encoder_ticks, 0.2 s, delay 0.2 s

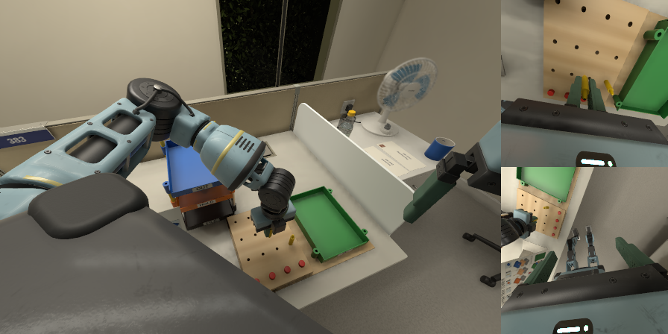R joints 113 29 -62 116 -69 115 -87, 347 -116 454, 0 0 -100, 0 -100 0, 110. L joints 107 32 -120 111 79 -63 -45, 401 144 113, 2 2 -100, 80 -61 1, 13. Torso joints 482. Base. Head 32 44. Camera 128 43 658, 61 38 -69, 53 -85 0
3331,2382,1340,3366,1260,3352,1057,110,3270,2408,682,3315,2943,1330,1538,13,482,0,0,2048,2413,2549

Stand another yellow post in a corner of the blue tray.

3328,2382,1339,3367,1258,3351,1057,110,3368,2581,673,3415,2996,1284,1430,0,483,0,0,2048,2413,2549
